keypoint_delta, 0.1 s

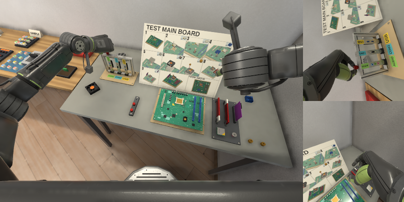R 246 315 324, -9 83 56, 97 -5 23, 19, tips 15 23 125, 15 70 125, 6 44 74, -10 40 66, -21 39 60. L -234 439 605, -24 71 67, -94 1 -34, 0, tips 13 -40 123, 16 -55 125, 7 -45 62, -10 -43 56, -22 -42 50. Base. Head 0 56. Camera 587, 0 83 55, 100 0 0

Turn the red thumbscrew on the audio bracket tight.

R500499498500501501500501501t500500500i499499500m500500499r500500500l500500499 L500499496500500499500500499t503503501i499496501m500500501r500500500l501501501 B500500500
